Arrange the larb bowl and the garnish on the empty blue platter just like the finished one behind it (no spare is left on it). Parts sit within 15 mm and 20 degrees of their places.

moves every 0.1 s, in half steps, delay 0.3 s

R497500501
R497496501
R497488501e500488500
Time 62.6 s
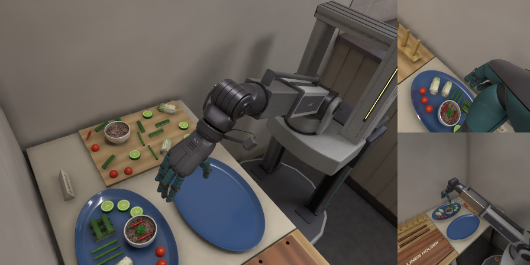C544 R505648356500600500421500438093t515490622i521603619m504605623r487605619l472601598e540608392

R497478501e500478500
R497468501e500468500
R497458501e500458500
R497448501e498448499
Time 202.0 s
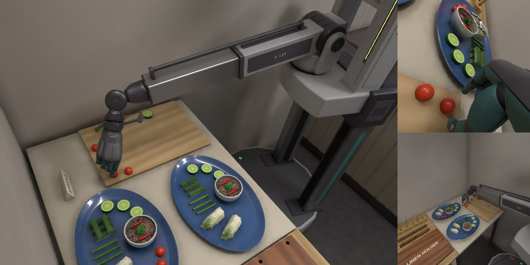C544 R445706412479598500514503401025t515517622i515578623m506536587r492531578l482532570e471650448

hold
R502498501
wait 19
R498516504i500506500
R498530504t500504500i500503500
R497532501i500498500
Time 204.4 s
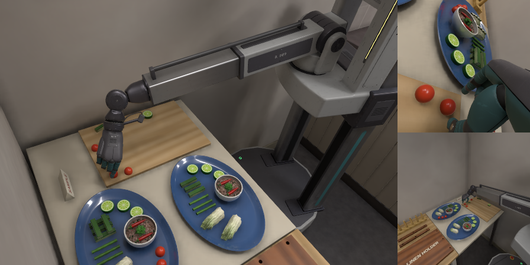C544 R445706412479598500514503401025t515517622i515578623m506536587r492531578l482532570e471650448

R497526501t500500499i500497500
R499516502t500504499m500500499r500500498l500500499
Rt500501500i500504500m499500500r499500500l500500501
Ri500501500m500500501l500500501
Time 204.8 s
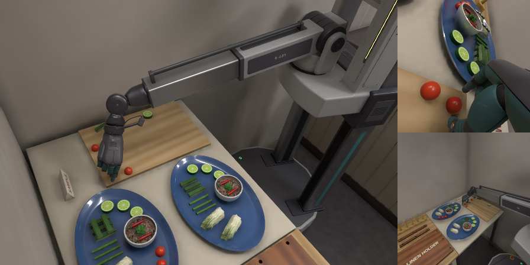C544 R445712412479598500514503401023t515520622i515579623m506536587r492531578l482532570e470655448

Ri500498500m500500501
Rt500501500i500496500
R499498502t500505500i500494500
Rt500508500i500504500
Rt500510500
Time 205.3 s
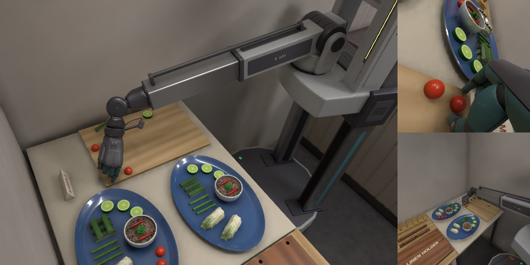C544 R445713412479598500514503401021t515521622i515579623m506536587r491531579l481532571e471656448

Rt500502499i500490499m500500499r501500499l501500500
Rt501503498i501481499m500499496r501499496l501500497
Rt500501500i500504500m500500499r500500499l501501500
Rt500497501i500506500m500500501
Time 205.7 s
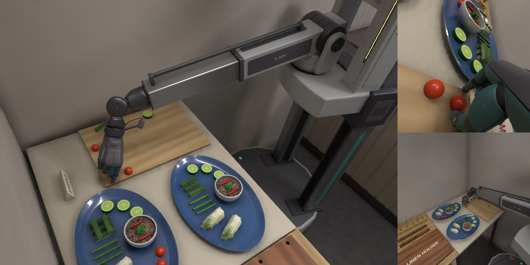C544 R445713413479598500514503401012t515530622i515578623m506536587r491531579l482532571e471656448

R499494502t500503499i500494499m500500501r500500499l500500501
R499466502t500505499i500486499m500498496r500499496l501499497
R500432500t499500500i500498500m500500501r500500501l500500501
R504408500t500501501i500501500m500501502r500500501
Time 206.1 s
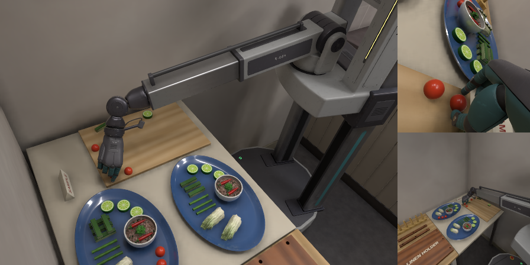C544 R445713413479598500514503401012t515529622i515575623m506536586r491531578l482532570e471656448

R514400497t500501501i500499500
R544418493i500495499
R574444486i500497500
R595470482i500498500
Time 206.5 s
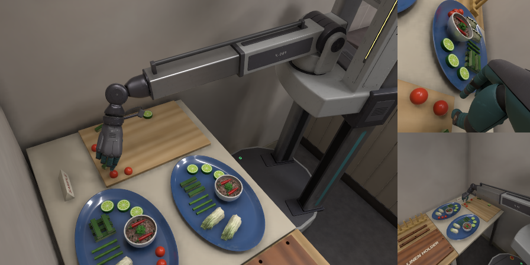C544 R446695412479598500514503401005t515532622i515567623m506536587r491531578l482532570e473640448

R603490479
R607500479i500501500
R607502479t500505498i500496499m500499498r500500499l501500499
R605500478t499500500i500499500m499500500r500501500l501500501
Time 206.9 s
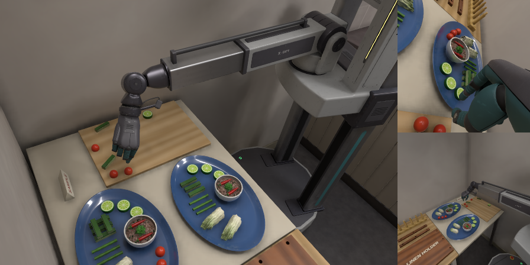C544 R462687409479598500514503401002t515533622i516564622m506536587r491531578l482532570e485633447

R605500478t500503499i500497499m500500499r500500499l501500500
R606500480t501504499i501496499m500499496r500499496l501500497
R605500480m501498496l501499496
R605500478i500498500m501498496r500499496l501499496
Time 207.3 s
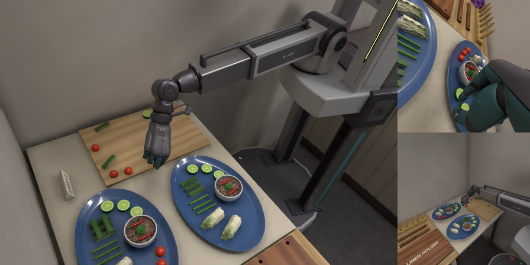C544 R489687403478598500514503401000t515535621i516562622m506536586r492532578l482532570e513633443

R605500478t500501500m500498496r500499496l501499496
R605500480m500499496r500499496
R605500480t499494502i499504501m500501503r500501503l500501503
R605500478m500503507r500500505
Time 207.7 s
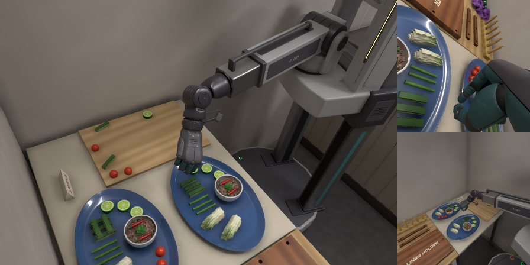C544 R512687398478598500514504401000t516539620i516558621m507534581r492530573l483531565e535633440

R605500473r500501504
R603500468r499501502l500501502
R599504466l500501504
R587524470r500501501
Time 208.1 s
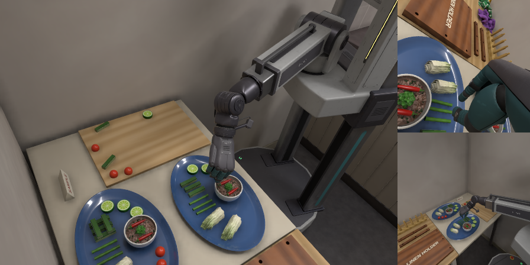C544 R536687392478598501514504401000t515533622i516562622m507536586r492530576l482532567e556632437

R570548480l500500502
R542578494
R517596507
R505592513
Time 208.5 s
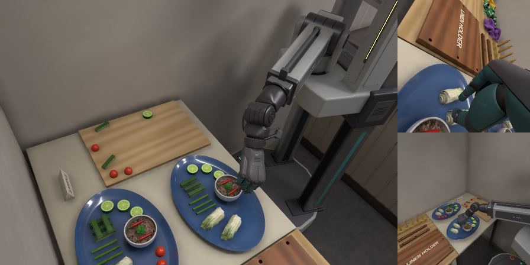C544 R555692386478598501514504401001t515533622i516562622m506536586r491532579l482532570e572636433

R503576512
R502544510
hold
hold
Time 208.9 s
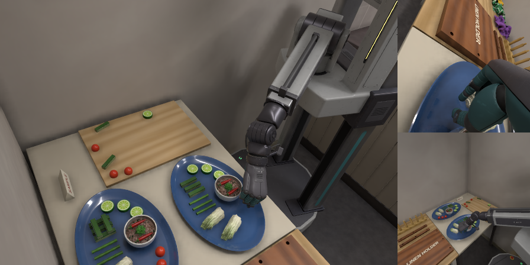C544 R558712387479598500514503401001t515533622i516562622m506536586r492532579l482532570e574652434

hold
hold
hold
hold
R496500500
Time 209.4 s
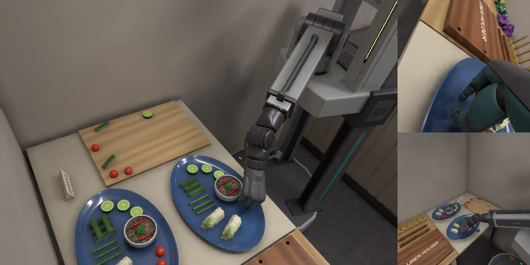C544 R558713388479598500514503401001t515533622i516562622m506536586r492532579l482532570e574653435

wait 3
R495464496t500497500i499503501
R491428492t500494500i499507501
R489408491t500491500i499509501
R483402495t500490499i499510500
